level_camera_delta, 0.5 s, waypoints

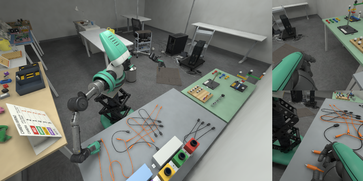R -310 943 379, -27 86 42, 85 1 53, 12, tips 17 28 106, 18 66 107, 6 44 74, -10 40 66, -21 40 59. L 349 756 1246, 33 87 -37, -75 1 -66, 72, tips 15 12 123, 15 -106 124, 6 -43 75, -10 -40 66, -21 -39 60. Base. Camera 1748, 2 68 74, 100 -2 0

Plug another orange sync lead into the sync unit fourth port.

R496519511500499500499t500500500m500500500r500500500l500500500 L500500500500500500499t500500500i500500500m500500500r500500501l500500500
